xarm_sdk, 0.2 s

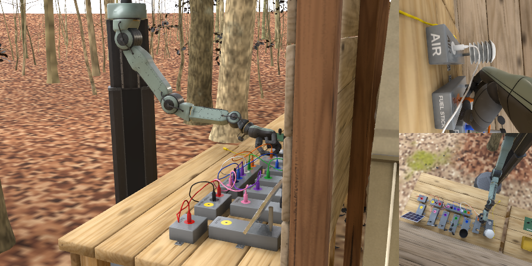R 539 633 63, 74 5 -67, 11 97 20, 0, tips 19 42 128, 25 67 133, 8 54 76, -13 51 68. Base. Camera 2398 -20 625, -96 16 -23, 17 99 -2
arm.set_servo_cartesian([539.0, 632.6, 62.8, 163.5, 45.6, 161.4])
arm.set_gripper_position(0)
arm.move_thumb(19.1, 41.9, 128.0)
arm.move_index(24.6, 67.5, 132.7)
arm.move_middle(8.3, 53.8, 76.0)
arm.move_ring(-13.3, 51.2, 67.5)
base.move(0.0, 0.0, 0.0)

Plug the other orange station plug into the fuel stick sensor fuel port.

arm.set_servo_cartesian([539.9, 632.3, 49.6, 163.8, 45.4, 161.6])
arm.move_thumb(25.4, 67.7, 112.9)
arm.move_index(30.2, 41.9, 112.8)
arm.move_middle(8.3, 53.8, 76.3)
